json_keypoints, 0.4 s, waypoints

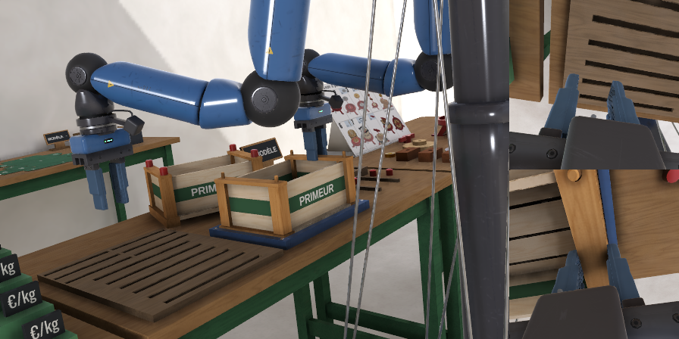R 394 -175 127, 0 0 -100, 1 -100 0, 29. L 406 411 167, 0 0 -100, 2 -100 0, 34. Base. Camera -489 939 383, 69 -70 -19, -72 -68 -13
{"right": {"points": [394.5, -174.7, 246.6, 394.1, -150.3, 126.6, 394.8, -199.0, 126.6]}, "left": {"points": [406.5, 410.9, 286.9, 406.8, 384.0, 166.9, 405.9, 437.7, 166.8]}, "base": [0.0, 0.0, 0.000]}

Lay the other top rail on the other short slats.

{"right": {"points": [394.5, -174.9, 246.4, 394.1, -139.8, 126.5, 395.1, -209.5, 126.3]}, "left": {"points": [406.6, 410.8, 286.8, 407.0, 383.8, 166.8, 406.2, 437.5, 166.8]}}
